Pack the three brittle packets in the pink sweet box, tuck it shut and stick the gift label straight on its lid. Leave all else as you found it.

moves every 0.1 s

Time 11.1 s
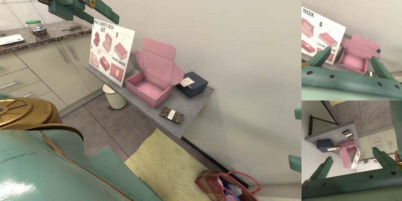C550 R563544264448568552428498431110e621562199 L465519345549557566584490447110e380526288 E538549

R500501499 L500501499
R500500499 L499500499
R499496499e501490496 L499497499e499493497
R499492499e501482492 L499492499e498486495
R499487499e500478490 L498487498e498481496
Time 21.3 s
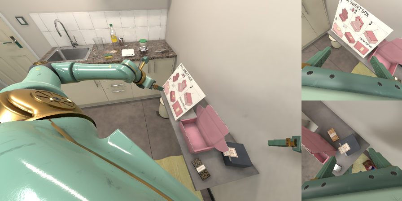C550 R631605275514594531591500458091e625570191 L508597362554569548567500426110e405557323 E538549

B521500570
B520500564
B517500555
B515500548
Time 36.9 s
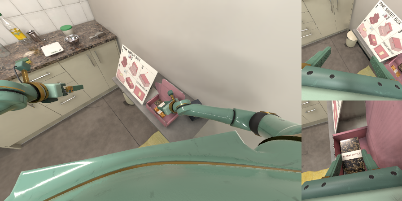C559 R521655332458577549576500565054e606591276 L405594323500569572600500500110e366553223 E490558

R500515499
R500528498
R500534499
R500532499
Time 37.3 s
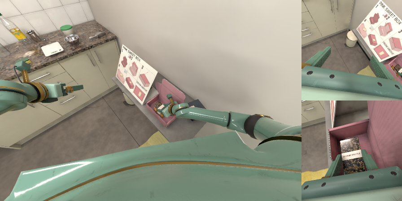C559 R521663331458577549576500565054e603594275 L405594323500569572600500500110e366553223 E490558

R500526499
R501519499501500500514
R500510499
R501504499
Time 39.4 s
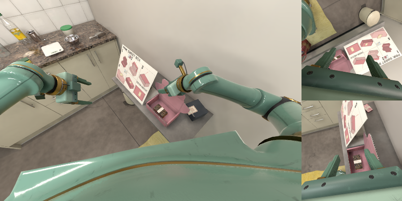C559 R520602330458576549576500566068e612578284 L428601318525588540482464591085e371565239 E490558

R502475503 L510504498492486490500
hold
hold
hold
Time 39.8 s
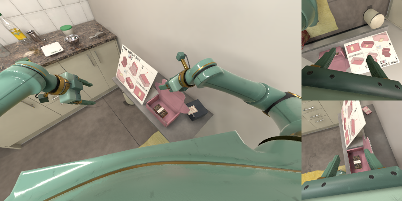C559 R521598331458577549576500565068e612575287 L430602318527589538473469591085e372566240 E490558

hold
hold
B501501499
B502505495
B503510490
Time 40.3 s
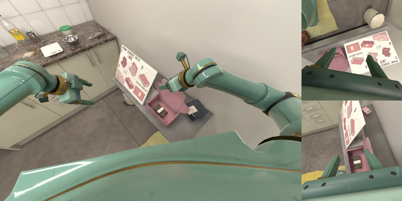C559 R520598331458577549576500565068e611575288 L430601318527589538473469591085e372566240 E490558

L498501500500500499500 B504515484
B506520478
B508525472
B510530466
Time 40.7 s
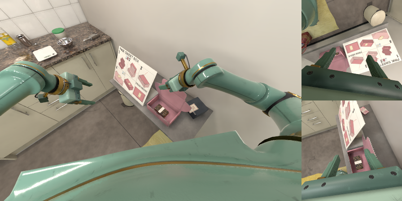C559 R521598331458577549576500565068e612575288 L430601318528588538473469591085e373566238 E490558

B512535461
B514540456
B515544452
L500502500 B516548447
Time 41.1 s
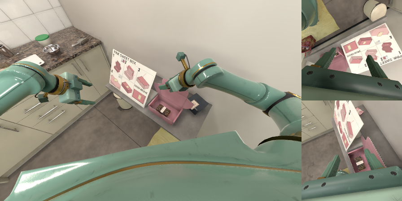C559 R521598331458577549576500565068e611575287 L430601318528588538473469591085e372566240 E490558

B518551443
B519554439
B521558435
B522561433
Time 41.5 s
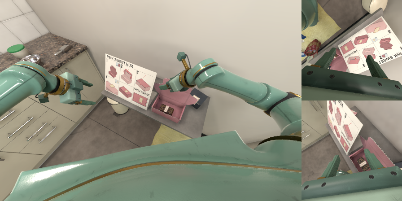C559 R522598330458577548575500566068e616575286 L431602317528588538472470591085e376565239 E490558

B523563430
B524564428
B524565426
B524567425
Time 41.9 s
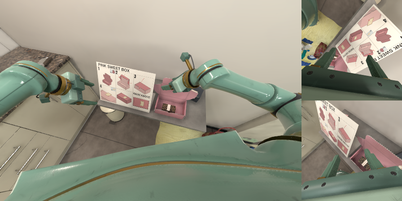C559 R525598329458577549576500566068e621573286 L434601316527588538473469591085e379565236 E490558

B525568425
B526569424
B525568424
B525568424
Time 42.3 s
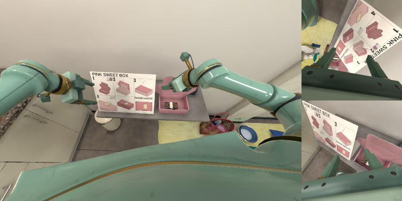C558 R524597332458576549575499566068e620573292 L434600319527588539473468591085e380566242 E490558

B524566426
B524565428
B525564429
B524561430
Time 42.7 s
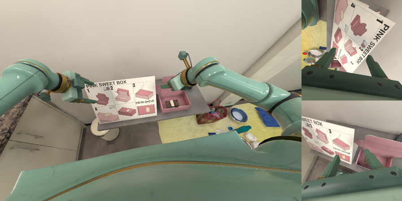C559 R522599331458577548576501565068e615573286 L431601318528589537473470592085e376565236 E490558

R498496491501500500500 L497497491 B521559432
B519558436
B518555441
B518551445
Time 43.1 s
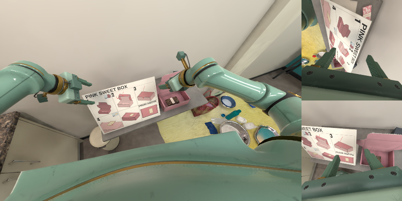C559 R521597331458577549576499565068e615574290 L430601318528588538473469591085e376564238 E490558

B517546448
B515541453
B513538459
R499499498 B511534464
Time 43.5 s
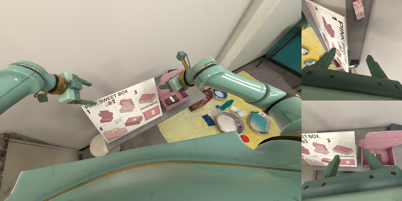C559 R521597331458576549576500565068e612574288 L430601318528588538473469591085e372564241 E490558

B509529468
B508524473
B506518479
B504513485
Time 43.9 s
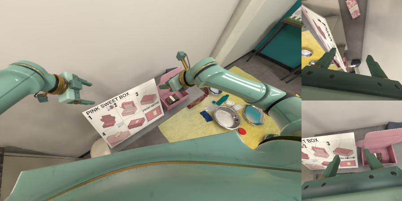C559 R521598331458577549576500565068e612574288 L430601318528588538473469591085e373564239 E490558

B502508491
hold
hold
hold
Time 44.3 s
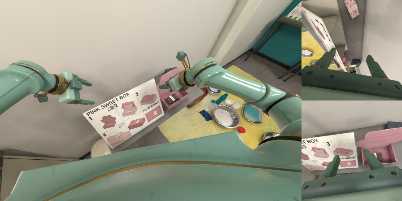C559 R521598331458577549576500565068e611574287 L430601318528588538473469591085e372564240 E490558

hold
hold
hold
hold
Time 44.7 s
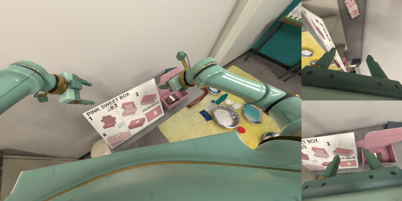C559 R521597331458577549576500565068e612574287 L430601318528588538473469591085e372564240 E490558

L499500501499499500500
L490504508496493500500
L481510517492486499500
L479524525490483497500
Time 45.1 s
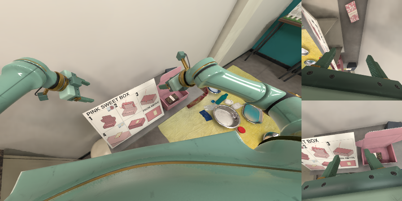C559 R521597331458577549576500565068e612574288 L426603322524590535463475590085e373565243 E490558

L483539528490482494500
L487549525493481492500
L490554519495481491500
L490557512497481491500
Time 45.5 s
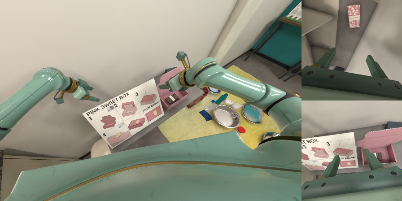C559 R521597331458577549576500565068e612574287 L419625332526591531436493577085e379573248 E490558

L491558508499482491500
L492559504501485493500
L493557501502488495500
L495550499501492497500
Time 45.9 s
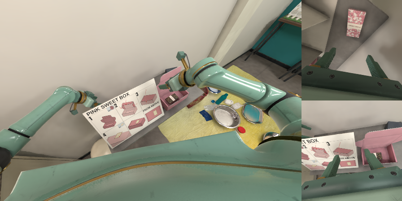C559 R521597331458577549576500565068e612574287 L416647334528589536423499563085e385583245 E490558

L497540499501495498500
L498523500
L500508499
hold
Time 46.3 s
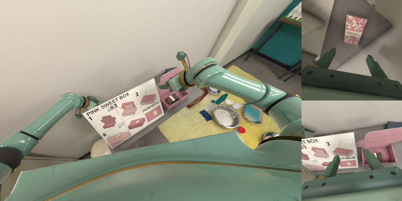C559 R521597331458577549576500565068e612574287 L415658333529588537420500560085e389588245 E490558

L500500499
L499502499500500501491
L498514495500499501500
L498527490500498500496
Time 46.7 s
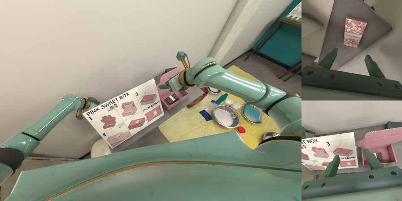C559 R521598331458577549576500565068e612574287 L415662332527589538419500559073e390588244 E490558

L499534491
L499532495501499500500
L500528498
L500522500
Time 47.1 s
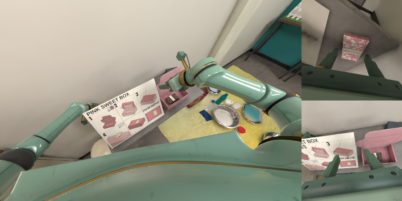C559 R521598331458577549576500565068e612574287 L415675330527588538419500558073e395593244 E490558

L500512500
hold
hold
L500499500500500501477
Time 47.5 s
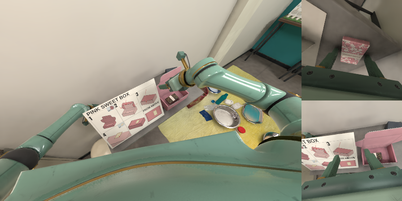C559 R521597331458577549576500565068e612574288 L415677330527588539419499558073e397594245 E490558

hold
hold
hold
hold
L500500500500500500493
L500500500500500500504
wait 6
L500499499
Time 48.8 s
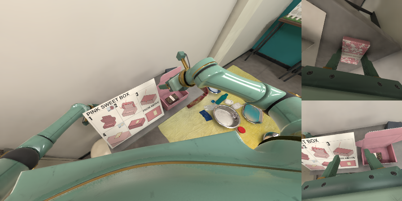C559 R521598331458577549576500565068e612574288 L415677330527588539419499558055e397594246 E490558

hold
hold
L502482500500504497500
L505463502501509495500
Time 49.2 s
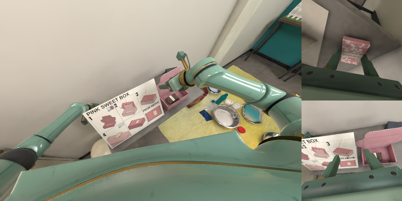C559 R521598331458577549576500565068e612574287 L415672330530588538421501561055e395594245 E490558

L508449504501514494500
L512443505501516494500
L516437506502515494500
L519438506502514495500
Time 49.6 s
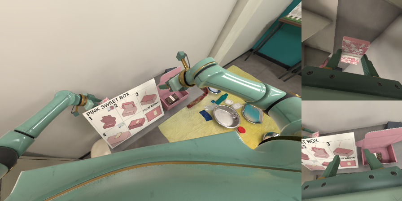C559 R521598331458577549576500565068e612574287 L420652332542584533433504574055e388586245 E490558

L521438505502513496500
L522440505502512498500
L525440504502511500500
L527443502501510501500
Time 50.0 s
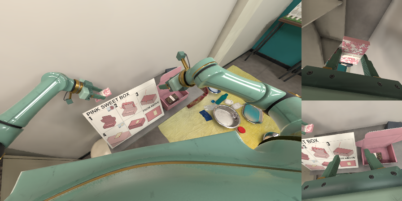C559 R521598331458577549576500565068e612574287 L430624335550582527449503586055e383578250 E490558

L531445499502509503500
L535448496502510504500
L539453491503511506500
L543459485505513509500
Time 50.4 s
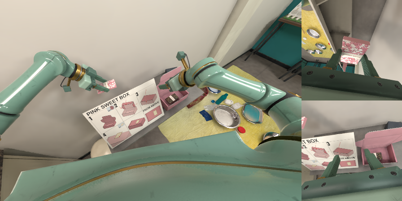C559 R521598331458577549576500565068e612574287 L445603333547585523462496592055e383570258 E490558

L547470478507516510500
L548480472508519510500
L544487471509521508500
L536490474509522506500
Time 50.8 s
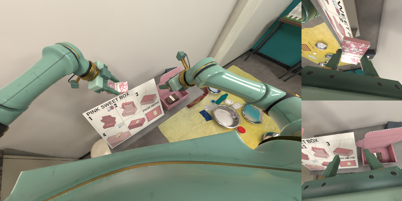C559 R521598331458577549576500565068e611574287 L464595322541588522490481598055e387567266 E490558

L521494484505514503500
hold
L500499499500501499500
hold
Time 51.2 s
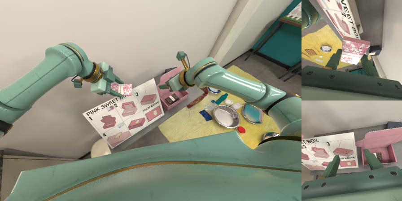C559 R521597331458577549576500565068e612574287 L468594319542588521499478597055e389567268 E490558

hold
hold
B501496501
B502490502
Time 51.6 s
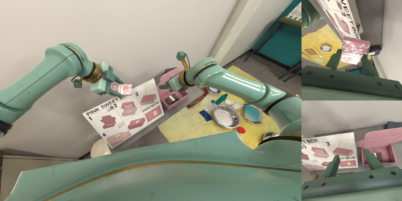C559 R521597331458577549576500565068e612574288 L468594319542588521499477597055e389567268 E490558

B504482503
B506474504
B507467505
B508461506
